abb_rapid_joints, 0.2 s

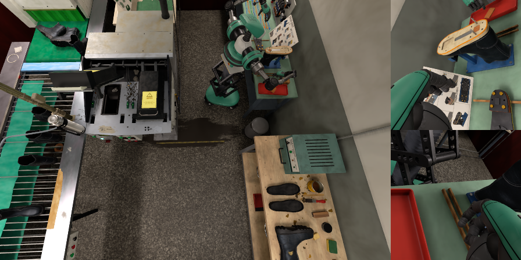R joints 104 84 -107 99 126 -83 -101, 380 -356 910, 3 0 -100, -35 94 -1, 39, tips 15 10 115, 15 84 116, 6 44 74, -10 40 66, -21 39 59. L joints 97 84 -56 116 120 -83 -36, 396 273 1168, 20 5 -98, -31 95 -2, 96, tips 15 12 123, 21 -105 125, 4 -106 125, -12 -107 121, -28 -104 102. Torso joints 249. Base. Camera -873 -1035 2448, 10 25 -96, 94 -33 1
T_ROB_R: MoveAbsJ [103.6,83.6,-107.0,99.3,125.9,-83.1,-101.1], vmax, fine, tool0;
T_ROB_R: g_MoveTo 39.2;
T_ROB_R: Set_thumb [14.8,9.5,114.5];
T_ROB_R: Set_index [14.6,83.9,115.8];
T_ROB_R: Set_middle [6.2,43.6,73.8];
T_ROB_R: Set_ring [-9.8,40.1,65.9];
T_ROB_R: Set_little [-21.3,39.3,59.2];
T_ROB_L: MoveAbsJ [97.5,84.3,-55.7,115.9,120.0,-83.3,-36.5], vmax, fine, tool0;
T_ROB_L: g_MoveTo 96.0;
T_ROB_L: Set_thumb [15.4,12.4,122.9];
T_ROB_L: Set_index [20.8,-104.7,124.6];
T_ROB_L: Set_middle [3.9,-106.3,125.3];
T_ROB_L: Set_ring [-12.3,-107.0,121.3];
T_ROB_L: Set_little [-27.9,-104.1,101.7];
Set_torso [248.6];
Set_base [0.0,0.0,0.0];

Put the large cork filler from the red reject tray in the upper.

T_ROB_R: MoveAbsJ [105.8,78.8,-116.6,89.3,126.5,-86.6,-117.1], vmax, fine, tool0;
T_ROB_R: Set_thumb [14.6,10.1,113.8];
T_ROB_R: Set_index [14.5,83.6,115.6];
T_ROB_R: Set_middle [6.2,44.0,73.2];
T_ROB_R: Set_ring [-9.8,40.2,65.8];
T_ROB_R: Set_little [-21.1,39.2,59.2];
T_ROB_L: Set_thumb [15.5,12.6,123.3];
T_ROB_L: Set_index [20.5,-105.5,124.3];
T_ROB_L: Set_middle [4.4,-106.1,125.0];
Set_base [0.1,0.0,0.0];
